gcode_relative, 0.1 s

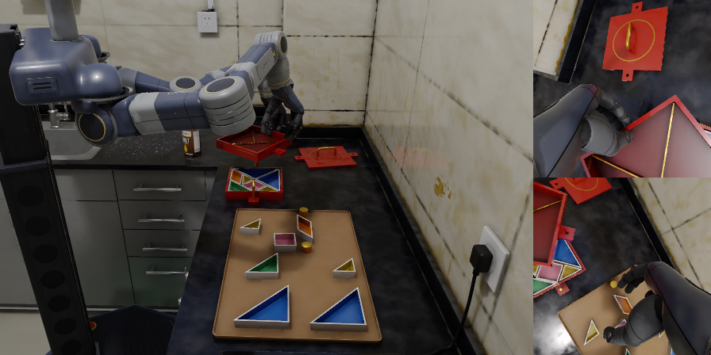R 515 -181 261, -38 0 -93, 93 0 -38, 63, tips 16 8 125, 24 86 125, 7 86 126, -10 40 66, -21 39 60. L 640 117 140, -34 -17 -92, -84 -39 38, 3, tips 15 -37 124, 23 -55 125, 6 -55 125, -10 -43 56, -22 -42 51. Base. Camera 26 -1188 684, 37 81 -45, 91 -41 0

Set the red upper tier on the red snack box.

T1 G91 G1 X0.0 Y0.0 Z0.0 A0.0 B0.0 C0.0 S62.8
T2 G91 G1 X-3.0 Y-9.1 Z0.1 A-0.2 B0.1 C-3.8 S0.0
